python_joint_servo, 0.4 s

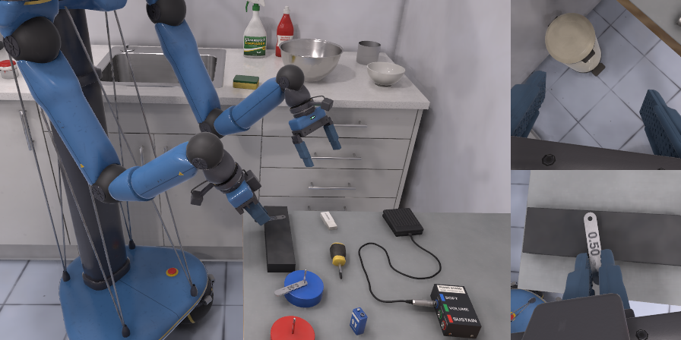R joints -5 22 106 23 -101 -33, 605 -81 922, 38 42 -83, 74 -67 0, 12. L joints 1 21 114 0 -104 155, 612 227 946, 52 1 -85, -34 -92 -22, 94. Torso joints 596. Camera 1013 -788 1545, -44 73 -52, 84 54 4
right.servo_j([-0.094, 0.388, 1.857, 0.398, -1.765, -0.571])
right.gripper.move(0.012)
left.servo_j([0.022, 0.373, 1.996, 0.004, -1.817, 2.711])
left.gripper.move(0.094)
torso.move(0.596)

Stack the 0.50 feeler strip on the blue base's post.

right.servo_j([-0.087, 0.407, 1.849, 0.407, -1.785, -0.575])
right.gripper.move(0.000)
